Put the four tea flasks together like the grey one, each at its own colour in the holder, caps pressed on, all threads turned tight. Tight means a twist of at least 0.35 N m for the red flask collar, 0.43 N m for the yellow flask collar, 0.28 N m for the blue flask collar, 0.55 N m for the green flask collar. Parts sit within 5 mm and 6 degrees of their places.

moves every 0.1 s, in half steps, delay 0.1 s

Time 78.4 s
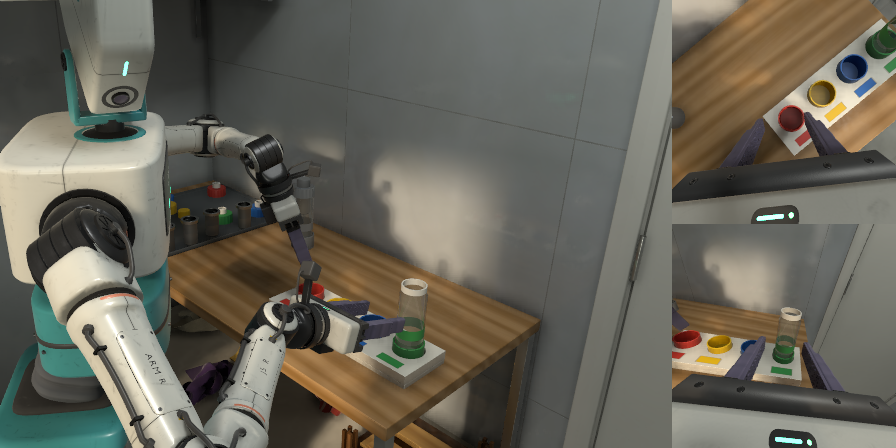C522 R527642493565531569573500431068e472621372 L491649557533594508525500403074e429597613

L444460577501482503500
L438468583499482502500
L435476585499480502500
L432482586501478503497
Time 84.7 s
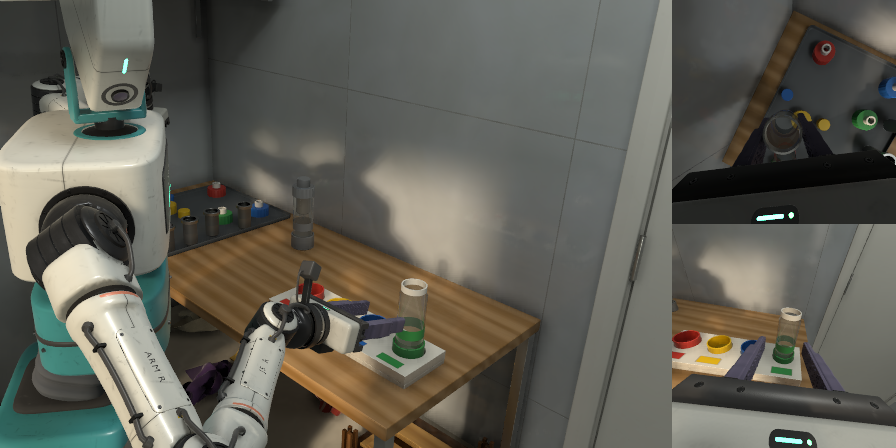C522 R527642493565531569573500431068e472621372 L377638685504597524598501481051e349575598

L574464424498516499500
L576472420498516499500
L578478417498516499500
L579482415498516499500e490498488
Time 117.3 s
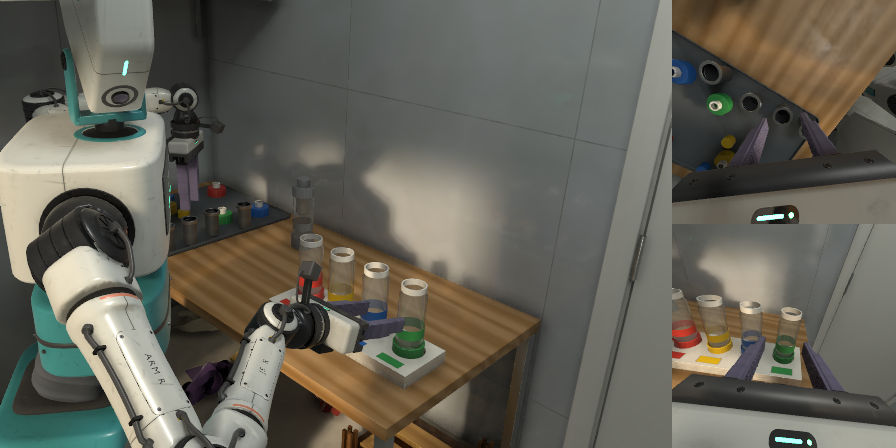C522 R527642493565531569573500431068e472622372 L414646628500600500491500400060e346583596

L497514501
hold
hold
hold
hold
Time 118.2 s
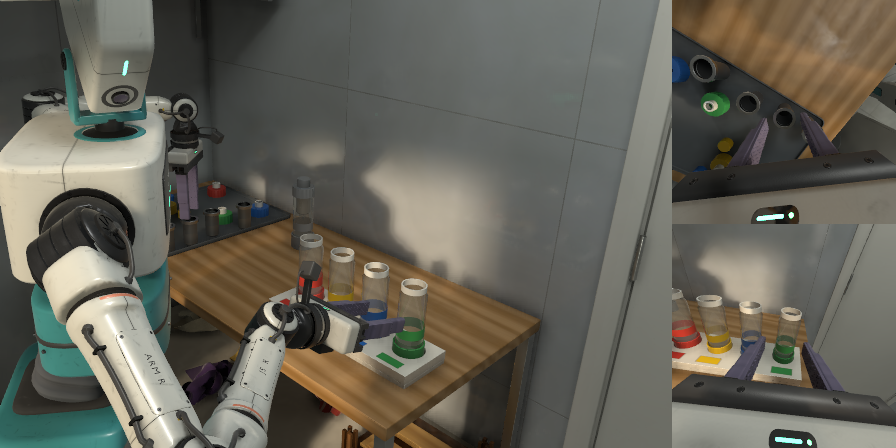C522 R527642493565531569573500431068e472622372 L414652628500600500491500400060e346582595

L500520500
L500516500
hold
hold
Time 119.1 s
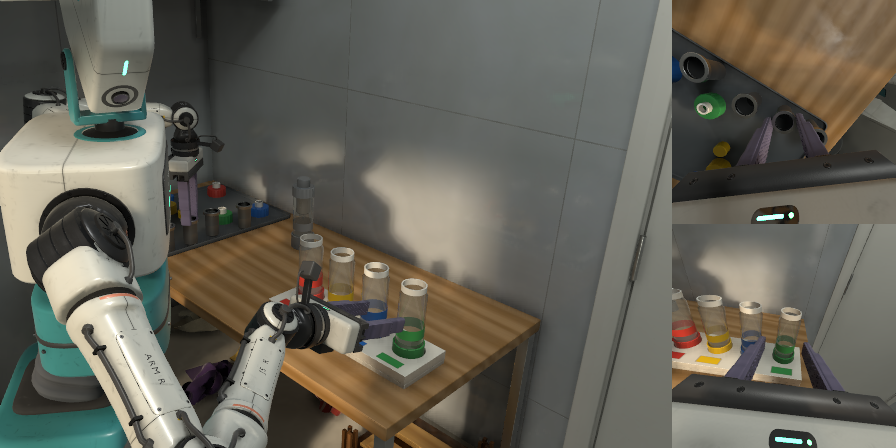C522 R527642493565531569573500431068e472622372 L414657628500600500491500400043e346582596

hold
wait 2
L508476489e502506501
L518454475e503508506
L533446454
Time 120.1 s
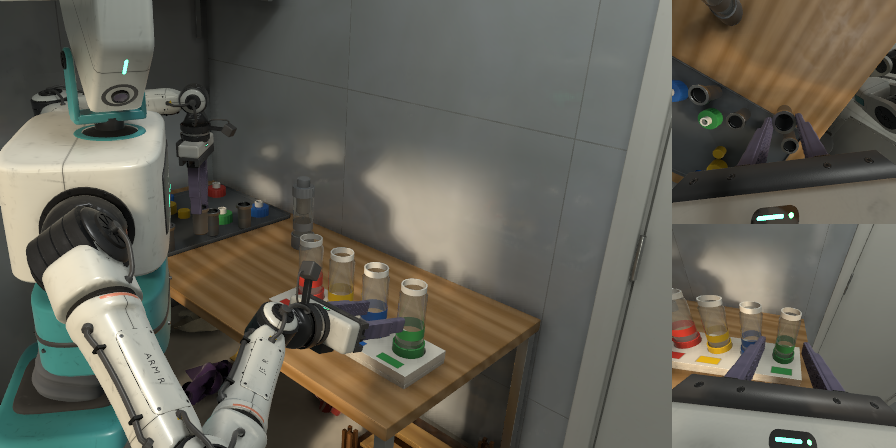C522 R527642493565531569573500431068e471621372 L425642612500600501491501400043e350582599

L559466414
L559468414
L560470412
L560470412
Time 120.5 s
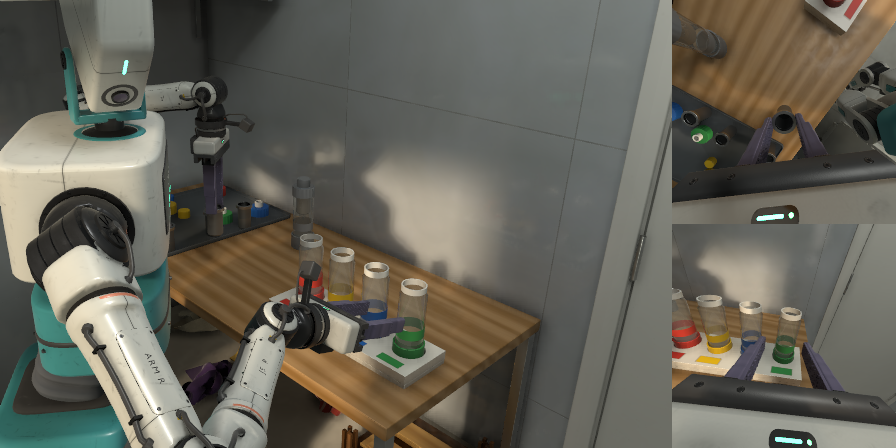C522 R527642493565531569573500431068e472622372 L438634593500600501491501400043e364582609

L562470413
L562472413
L564474414
L565472415e646488502
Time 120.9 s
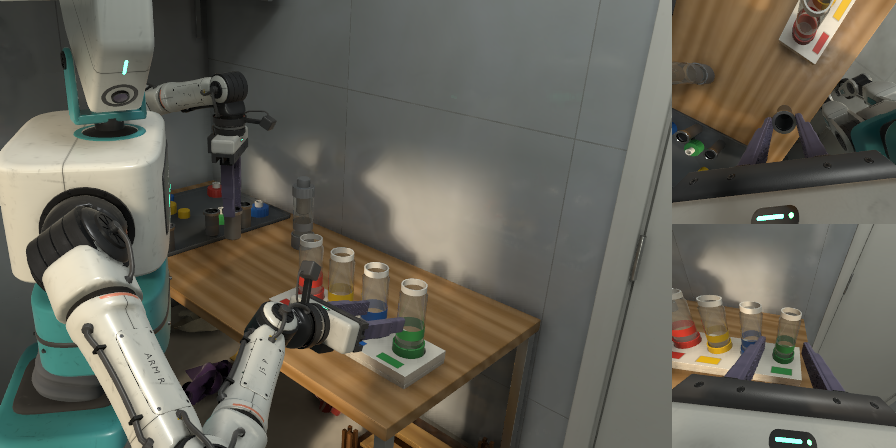C522 R527642493565531569573500431068e472622372 L451628574500600501491501400043e391581618

L567472416e643480487
L569474417e637478473
L569476417e623476463
L571474418e608460453
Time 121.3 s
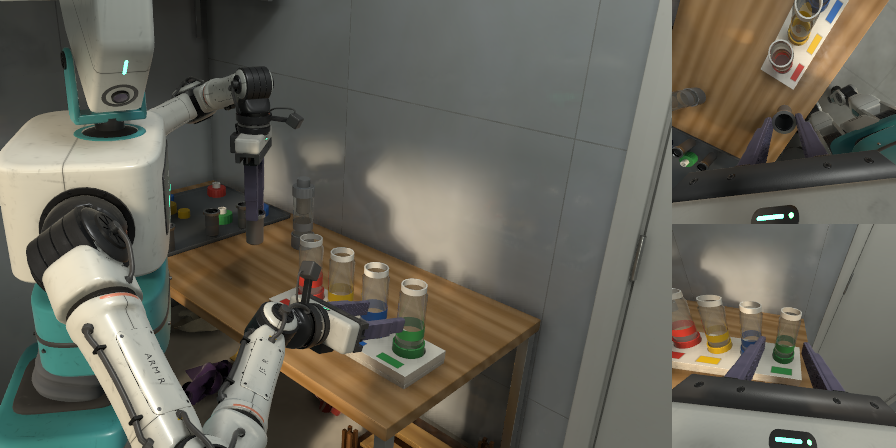C522 R527642493565531569573500431068e472622372 L466622555500600501491501400043e423578616

L573474421e598454443
L575474422e584450440
L578476426e575454436
L581476428
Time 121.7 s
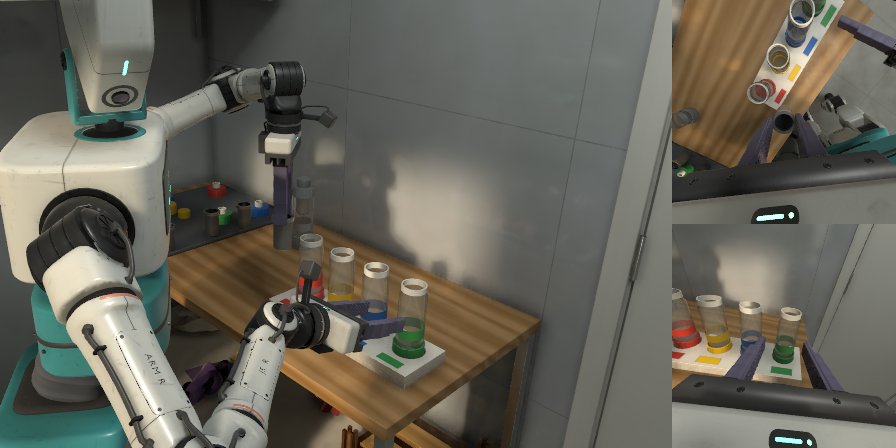C522 R527642493565531569573500431068e472622372 L482616538499600501491501400043e446568604

L582476430
L585476434e554462424
L587478438e546462422
L592478442e546478418
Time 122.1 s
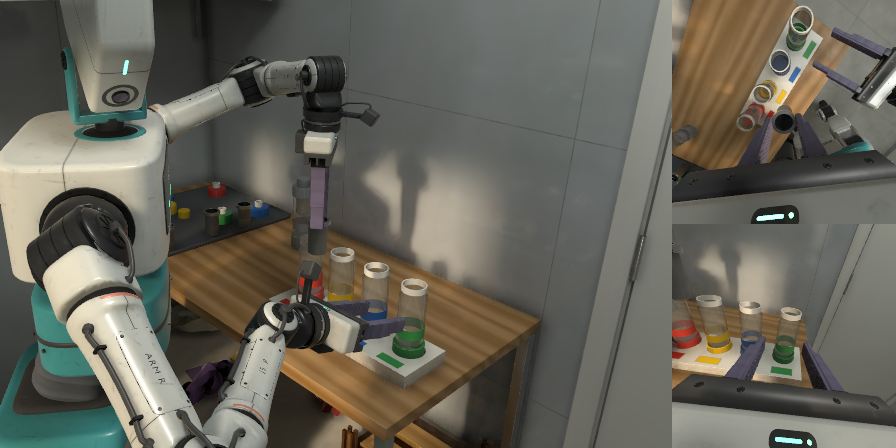C522 R527642493565531569573500431068e472622372 L500611523499600501491501400043e460561587

L597482445e544488412
L600484451
L600486456
L596494465
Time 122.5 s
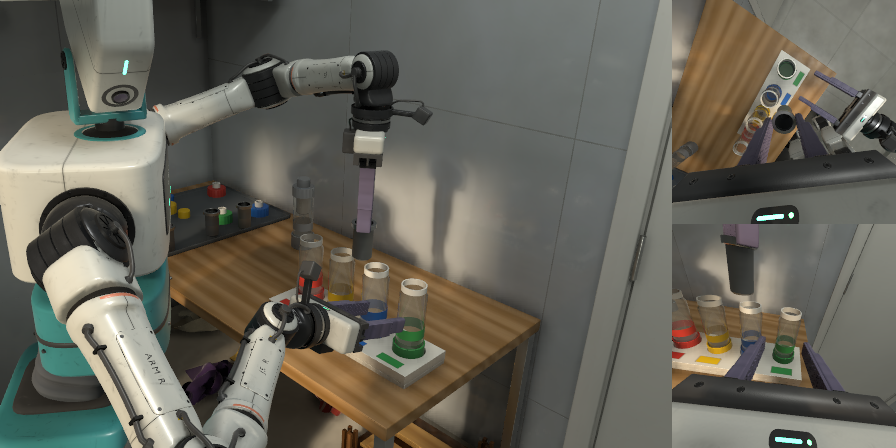C522 R527642493565531569573500431068e472622372 L520607511499600500491500400043e470557567

L591504473
L576516484
L557526491
L535528498
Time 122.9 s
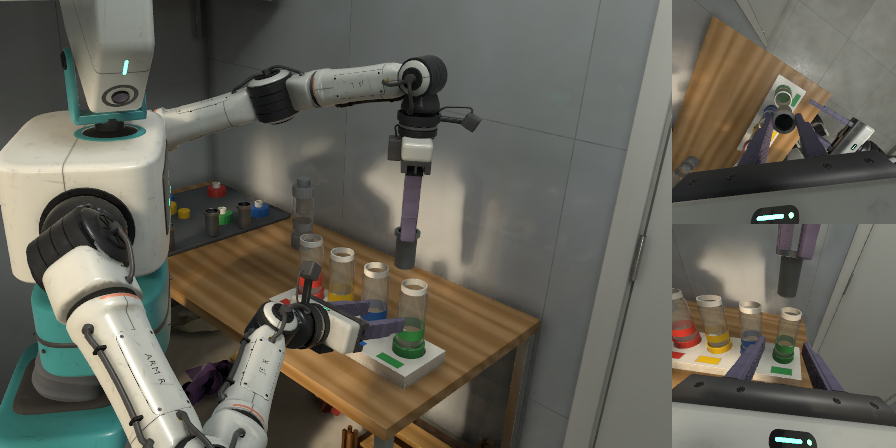C522 R527642493565531569573500431068e472622372 L537609505499600500491500400043e475559545

L518526500
L508516502
hold
hold
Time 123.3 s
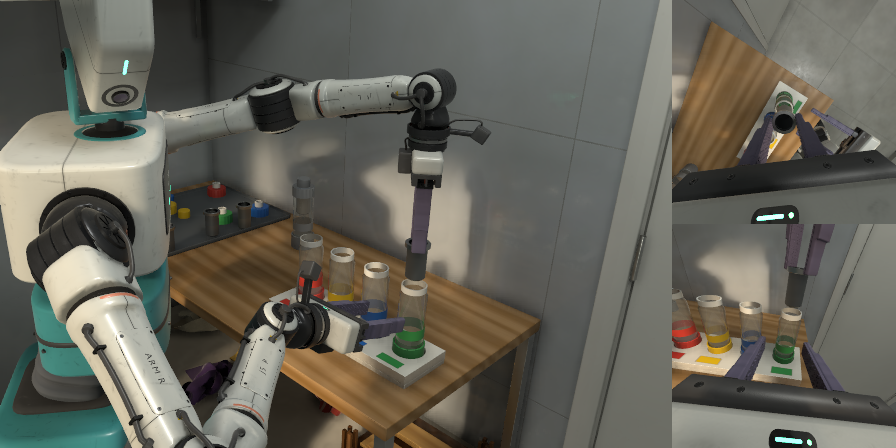C522 R527642493565531569573500431068e472622372 L541613505500600500491500400043e476562539

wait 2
L499508502
L500516500
L500522500
L498526499
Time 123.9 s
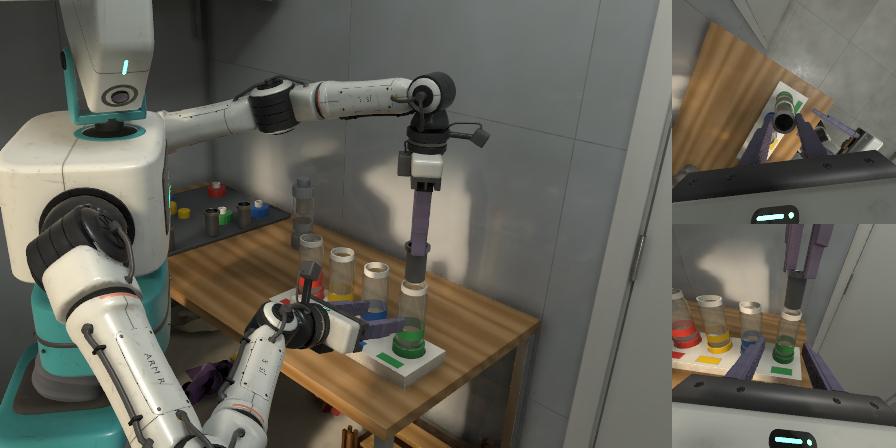C522 R527642493565531569573500431068e472622372 L541615505500600500491500400043e477563540

L500536500
L500548500
L500552500
L500548500
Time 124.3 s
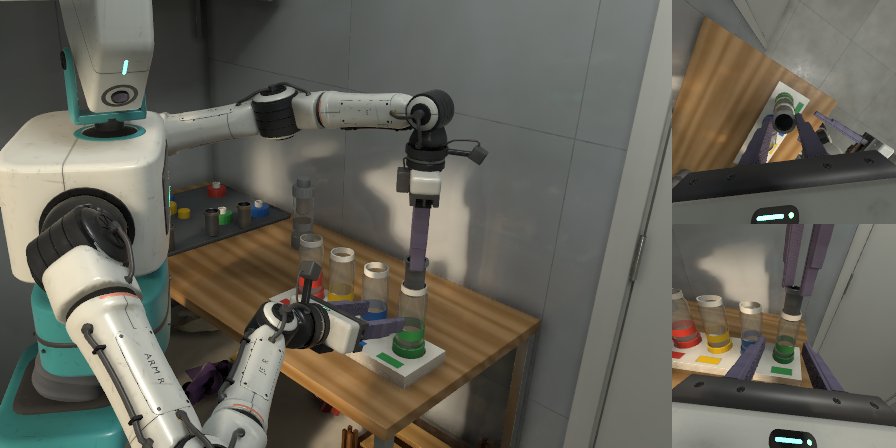C522 R527642493565531569573500431068e472622372 L541623505500600500491500400043e477566543

L500536500
L500524500
L500512500
hold
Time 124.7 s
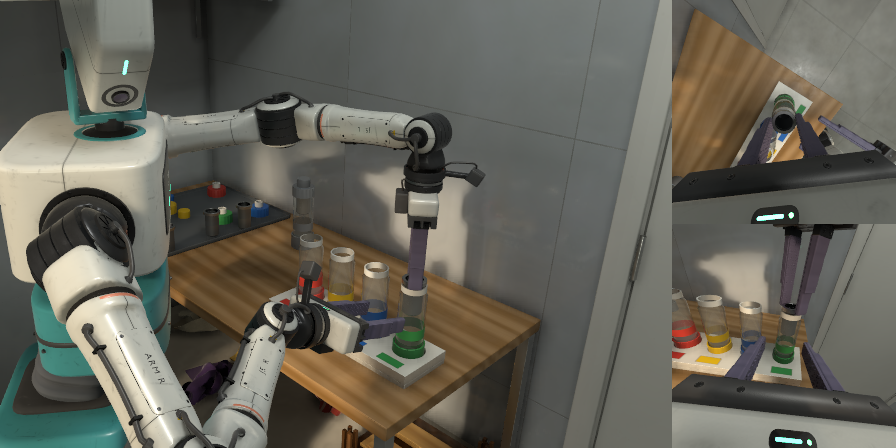C522 R527642493565531569573500431068e472622372 L541631505500600500491500400043e478570545

hold
L500500500500500500516
hold
hold
hold
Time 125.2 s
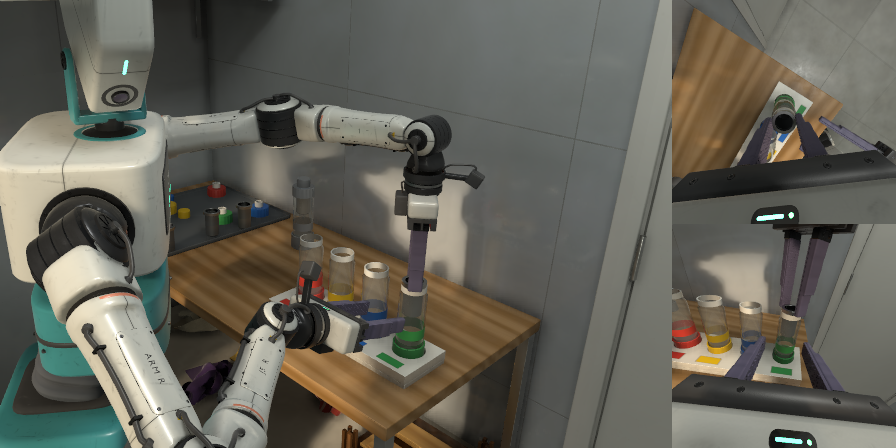C522 R527642493565531569573500431068e472622372 L541632505500600500491500400051e478571546

hold
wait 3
L495476504
L487454511
L468450526
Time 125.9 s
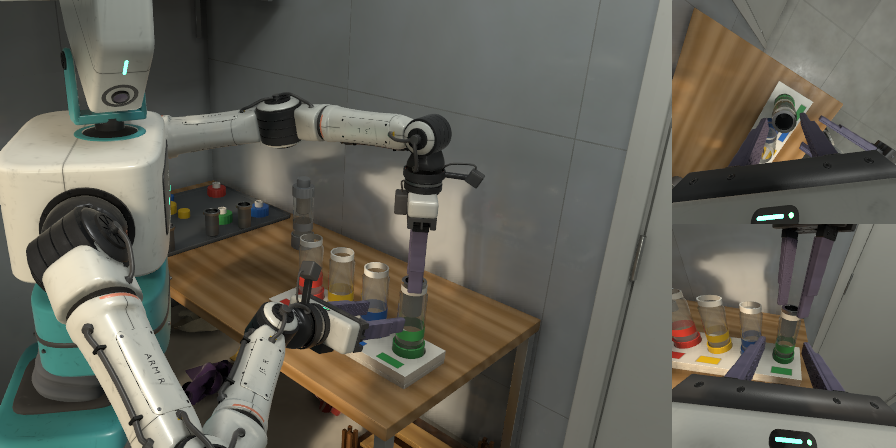C522 R527642493565531569573500431068e472622372 L541630505500600500491500400059e478570546

L446462542
L430476556
L419488563
L414498568
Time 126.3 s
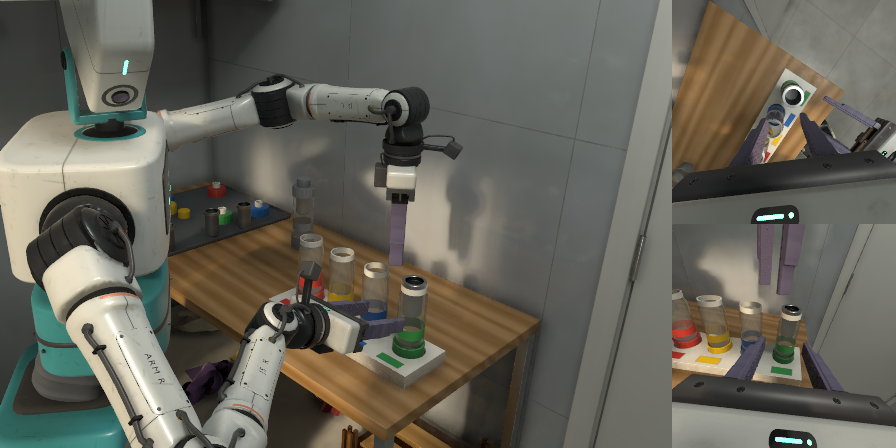C522 R527642493565531569573500431068e471621372 L530621513501600500491500400059e474564563

L413506570
L412510569
L413510567
L413510567
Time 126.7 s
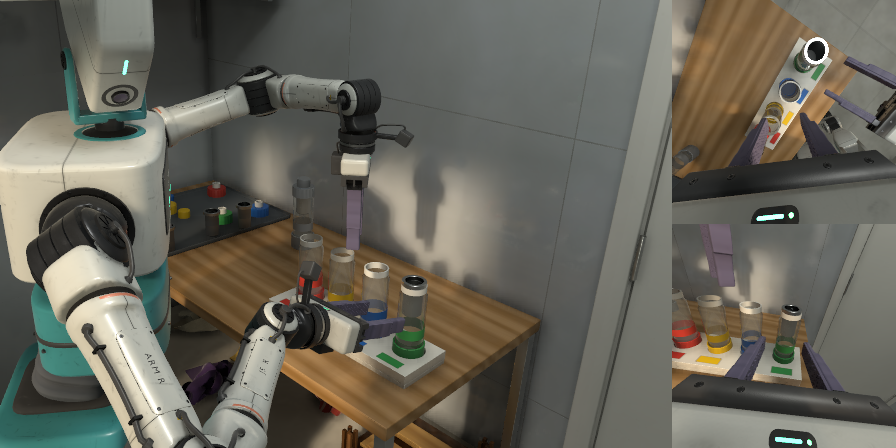C522 R527642493565531569573500431068e471621372 L512622528502600500491500400059e463565585

L413510567
L413512567
L414512568e416510564
L414512568
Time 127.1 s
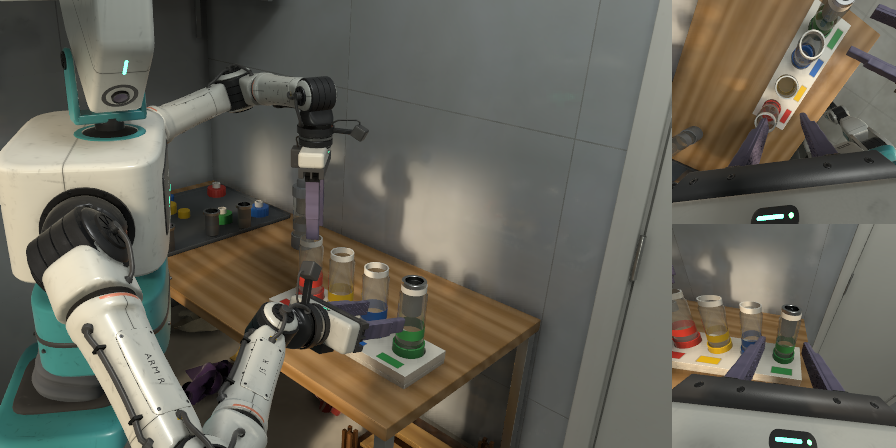C522 R527642493565531569573500431068e471621372 L493624543502600500491500400059e447567602

L413512567
L413512567
L413510567
L414510568
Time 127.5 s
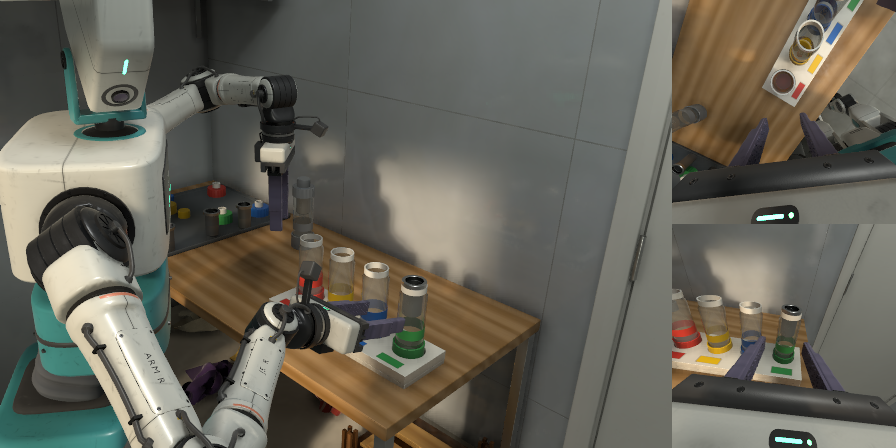C522 R527642493565531569573500431068e471621372 L474626557501600500491500400059e426571614

L413510570
L414512568
L414512568
L414510568
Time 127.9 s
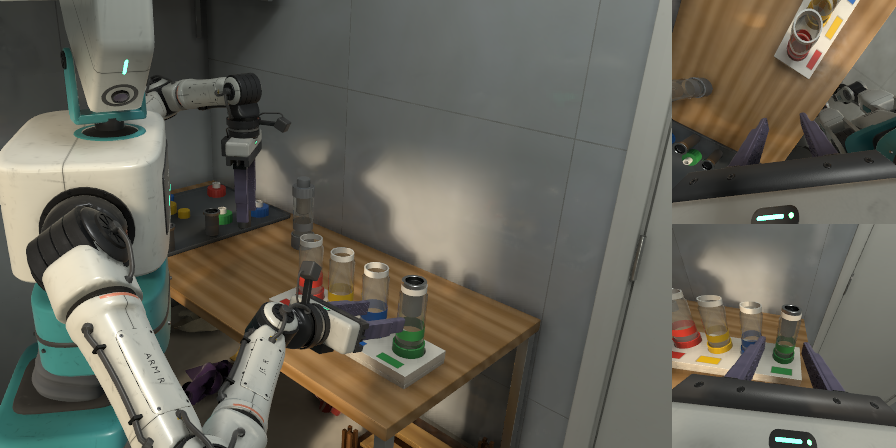C522 R527642493565531569573500431068e471621372 L455629572501600500491500400059e398579619

L414510568e373544467
L415512566e378544456
L415514566499500502500e380524441
L416516569e384494429
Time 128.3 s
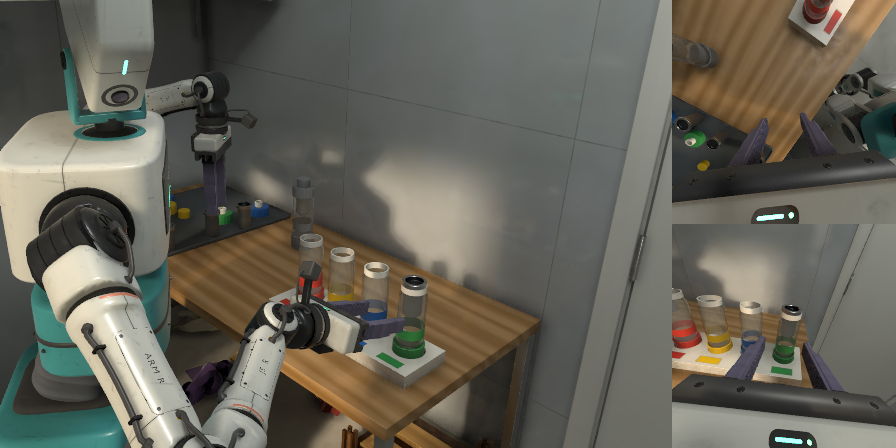C522 R527642493565531569573500431068e472622372 L437631587501600500491500400059e370588612

L416518569e393474421
L416520569e403462417
L419524568e423462419
L425530564e446486435
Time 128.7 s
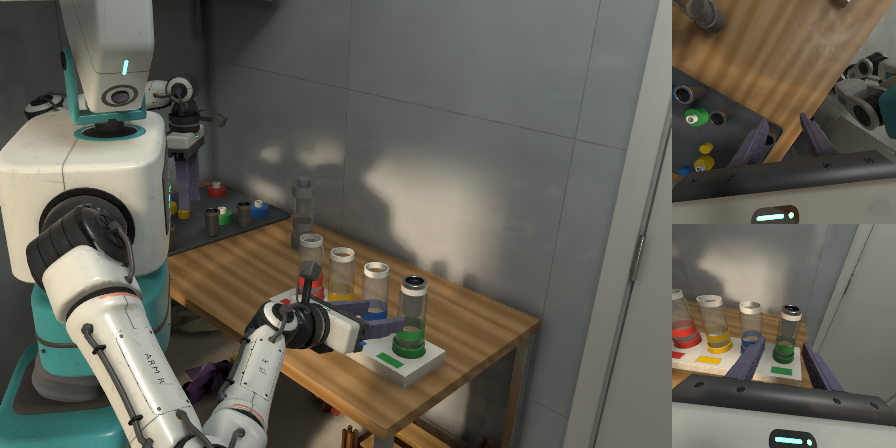C522 R527642493565531569573500431068e472622372 L418635602501600499491499400059e345584595

L434536556
L451542542
L466542530
L483536516
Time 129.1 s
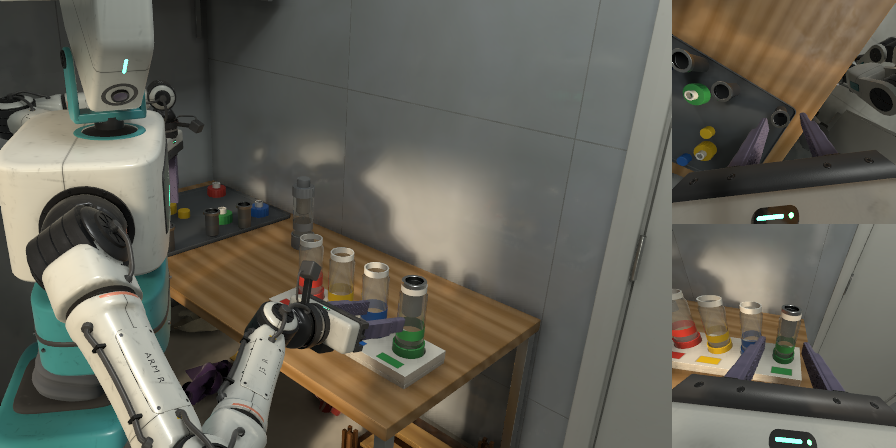C522 R527642493565531569573500431068e471621372 L404643614501600499491499400059e336583583

L494528506502500501500
L499516502
hold
hold
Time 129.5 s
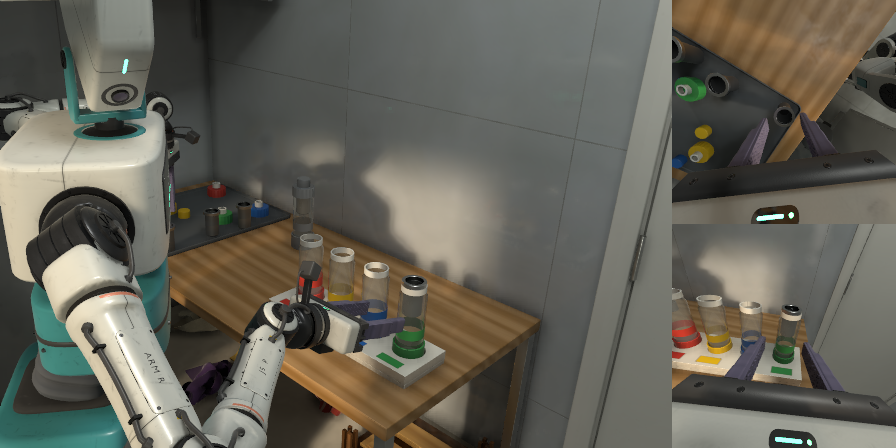C522 R527642493565531569573500431068e471621372 L402649616500600500491500400059e335583581

hold
hold
L500512500e502508501
L500524500e502510501
L500528500e499506497
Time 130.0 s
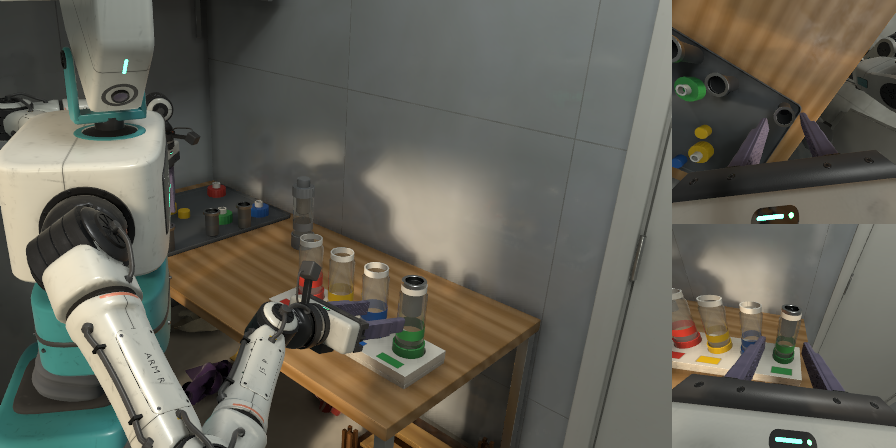C522 R527642493565531569573500431068e472622372 L402650616500600500491500400059e335584581

L500526500e502502501
L500522500e502506501
L500516500e502504501
hold
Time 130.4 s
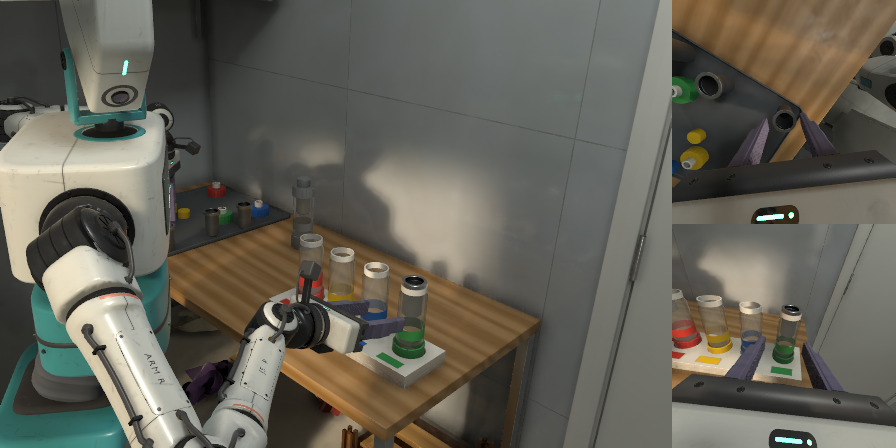C522 R527642493565531569573500431068e472622372 L402656616500600500491500400059e335585582

hold
L501500498500500500473
hold
hold
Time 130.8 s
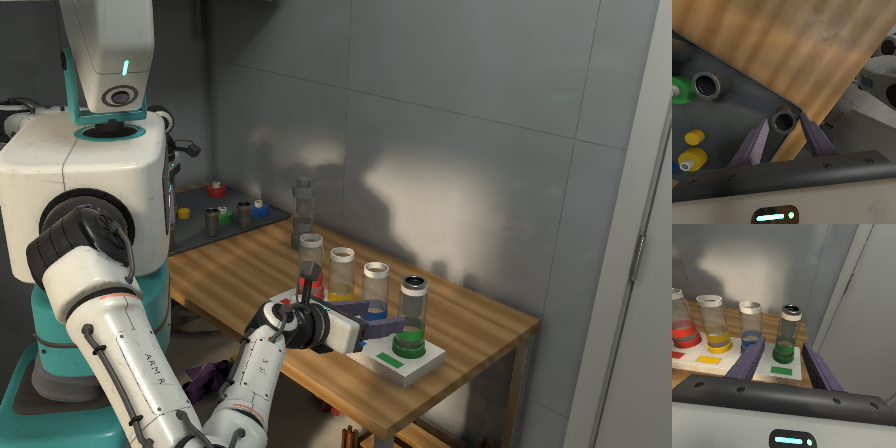C522 R527642493565531569573500431068e472622372 L402657616500600500491500400059e335585582

hold
hold
hold
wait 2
L507478499
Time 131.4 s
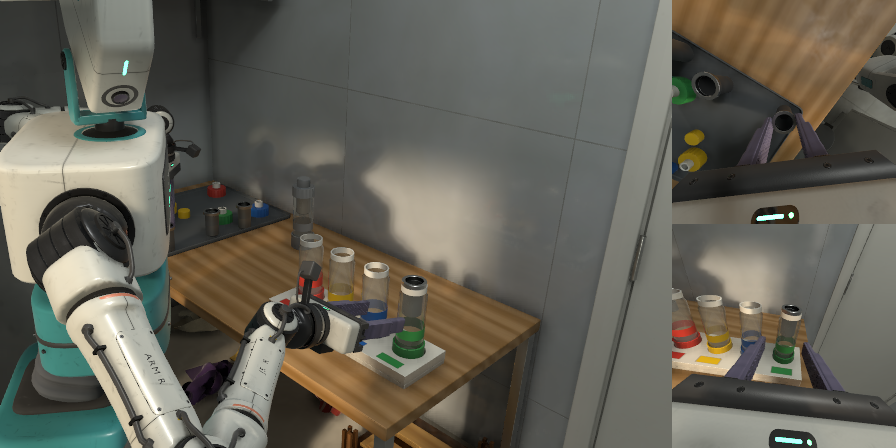C522 R527642493565531569573500431068e472622372 L402657616500600500491500400043e335585582

L516456495
L533448484
L553450473e526496541
L569454460e539502555
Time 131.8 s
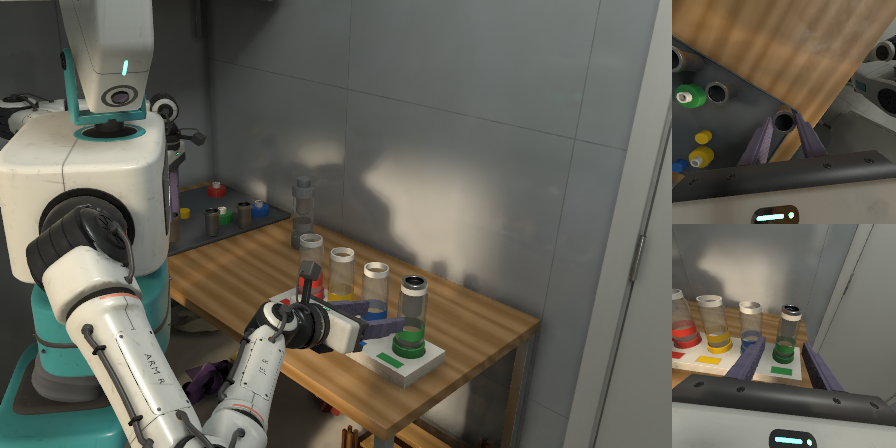C522 R527642493565531569573500431068e472622372 L407648613500600500491500400043e337583584

L578460446
L578466437
L577470432
L573470430
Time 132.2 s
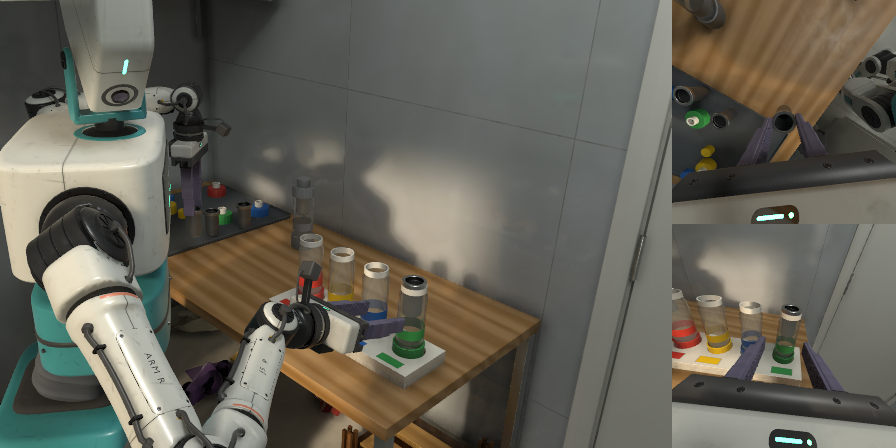C522 R527642493565531569573500431068e471621372 L424639601500600500491500400043e348582597

L572470427e592502565
L570470424
L570468424
L568468423
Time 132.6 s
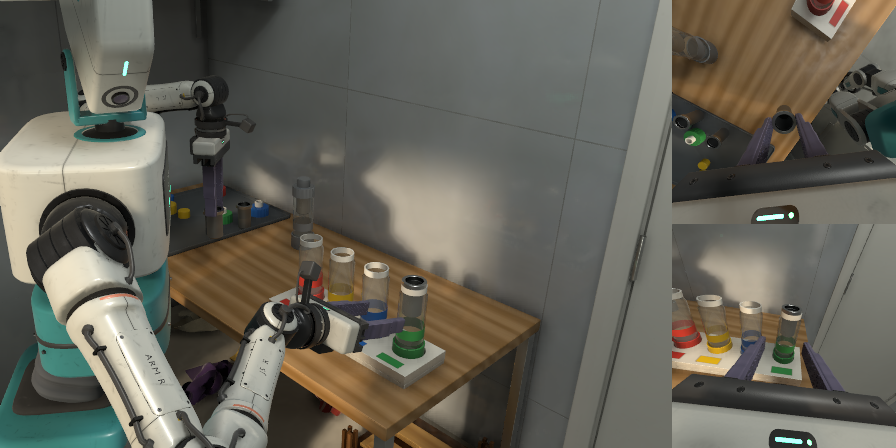C522 R527642493565531569573500431068e472622372 L439632585500600500491500400043e368582612

L565470424
L565468424
L568466423e647484501
L568468423e640480488
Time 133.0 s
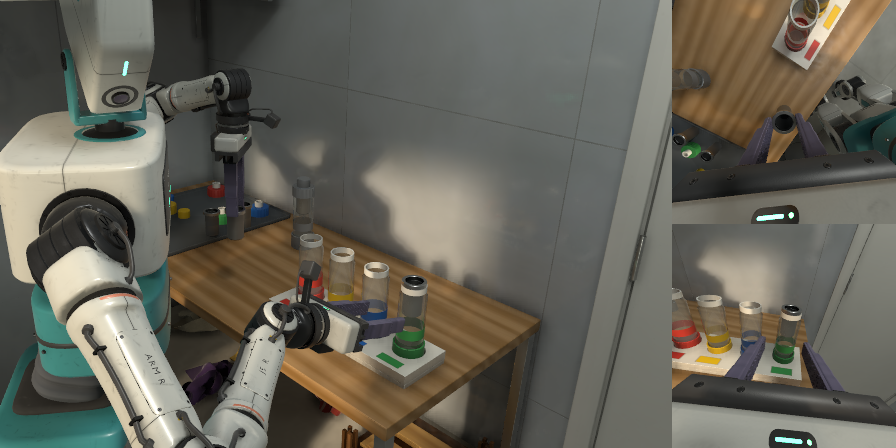C522 R527642493565531569573500431068e472622372 L454625568500600500491500400043e399581619

L568468423e631476474
L570468424e619468463
L571468426e601448454
L572468427e584442452
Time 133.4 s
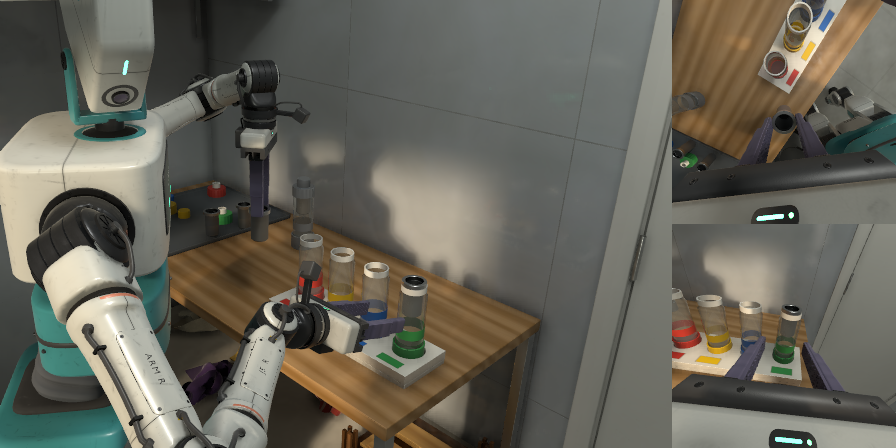C522 R527642493565531569573500431068e472622372 L469618552499600500491500400043e429576614

L573468430e574442446
L577472432e568446441
L581472437
L586476439
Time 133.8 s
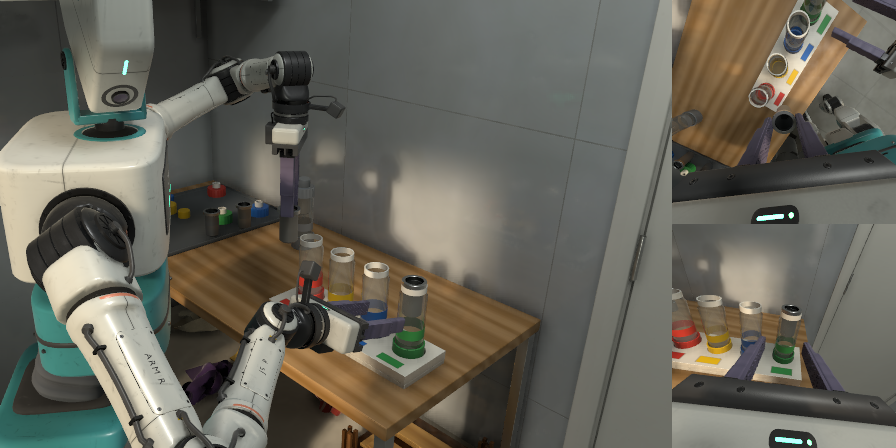C522 R527642493565531569573500431068e472622372 L485611537499600500491500400043e447563601

L588480445
L591484451e547468428
L597490458e540470428
L596496469
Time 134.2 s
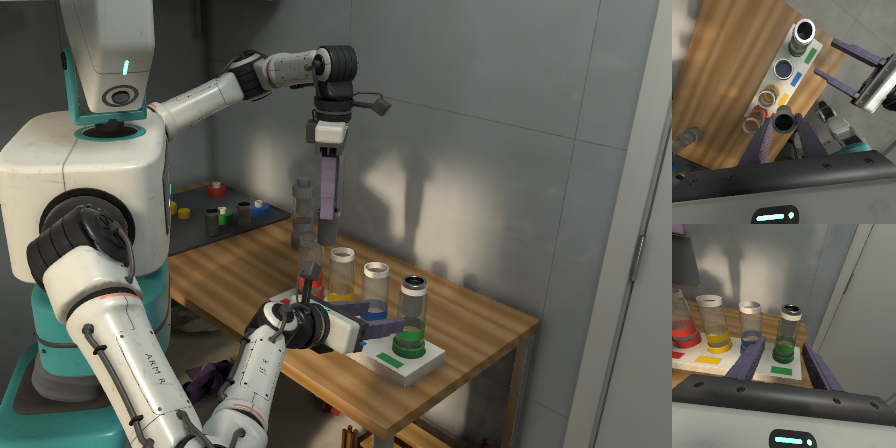C522 R527642493565531569573500431068e472622372 L504607525499600500491500400043e460557585

L590508480
L574520489
L556526498
L535526503
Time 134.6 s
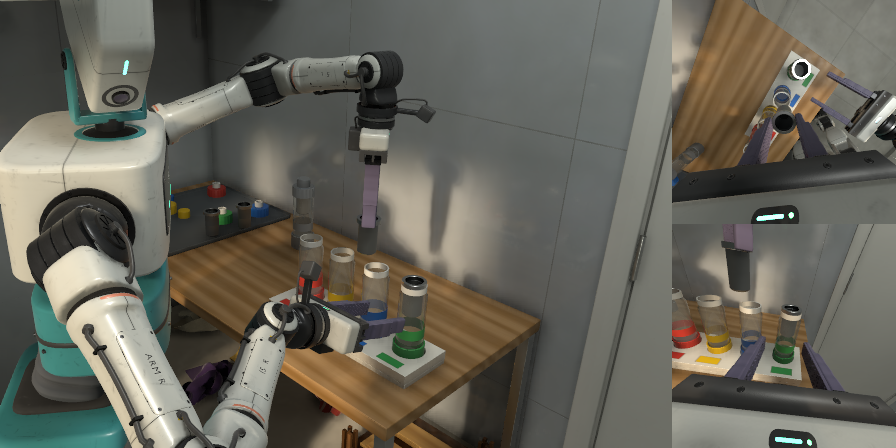C522 R527642493565531569573500431068e472622372 L522609520499600500491500400043e468557572

L516524504
L506514501
L502506501
hold
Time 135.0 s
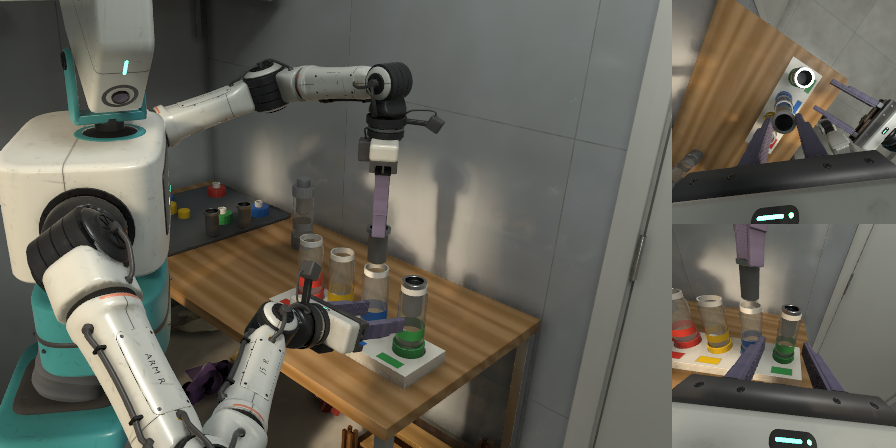C522 R527642493565531569573500431068e472622372 L525613520500600500491500400043e470559570

hold
hold
L500506500
L500514500
L500520500
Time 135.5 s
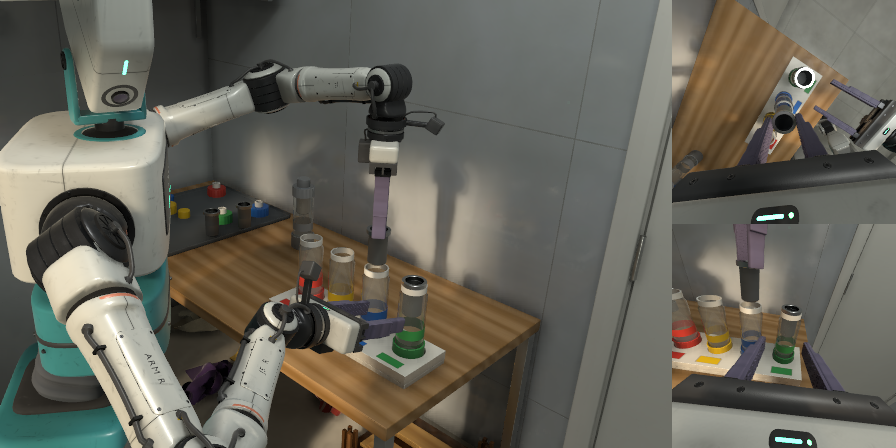C522 R527642493565531569573500431068e472622372 L525614520500600500491500400043e470560570

L500526500
L500538500
L500548500
L500550500
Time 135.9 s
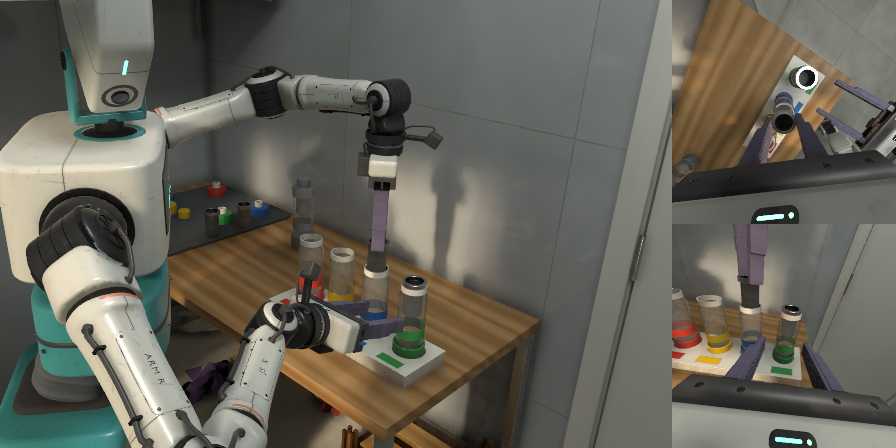C522 R527642493565531569573500431068e472622372 L525622521500600500491500400043e470563571

L500548500
L498538499
L500524500
L500510500
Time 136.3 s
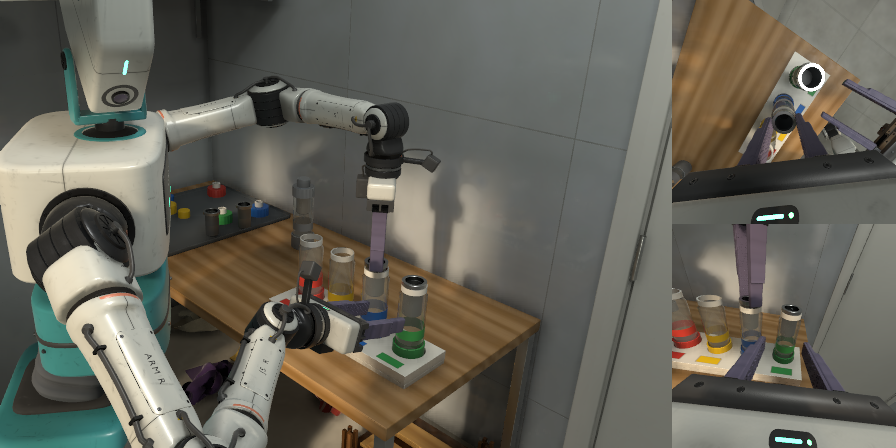C522 R527642493565531569573500431068e472622372 L525631520500600500491500400043e471567573

L500504500
hold
hold
L500500500500500500516
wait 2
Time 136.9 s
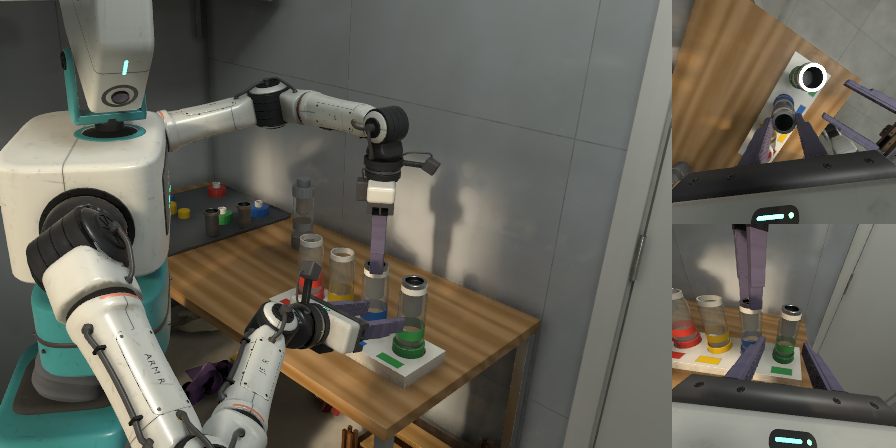C522 R527642493565531569573500431068e472622372 L525632520500600500491500400043e471568573

hold
hold
hold
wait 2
L497476505
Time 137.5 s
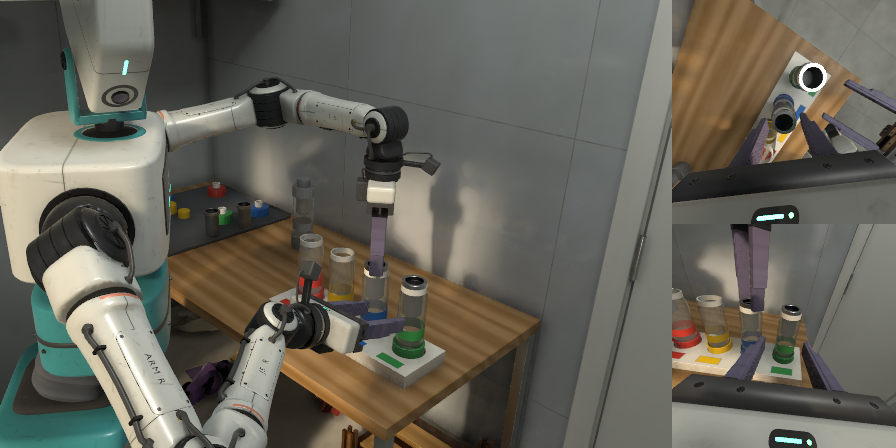C522 R527642493565531569573500431068e472622372 L525632520500600500491500400059e471568573

L492454511
L480450525
L464460542
L451474562
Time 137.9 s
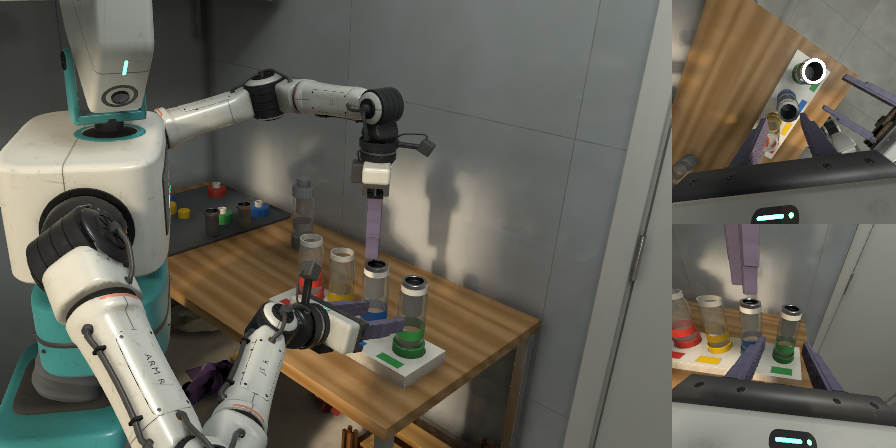C522 R527642493565531569573500431068e472622372 L522623525500600500491500400059e469565576

L439486576
L435496581
L434502583
L434506583e427506570
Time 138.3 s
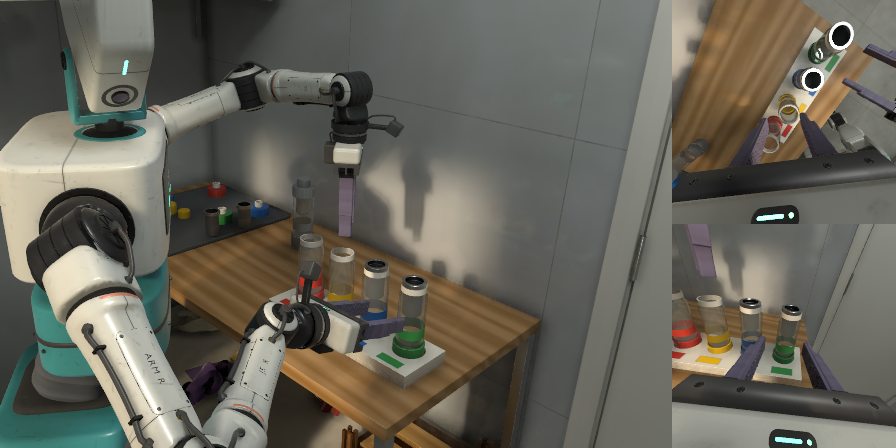C522 R527642493565531569573500431068e472622372 L509621541501600500491500400059e458564592

L432508582
L432508582
L434508583
L435510581
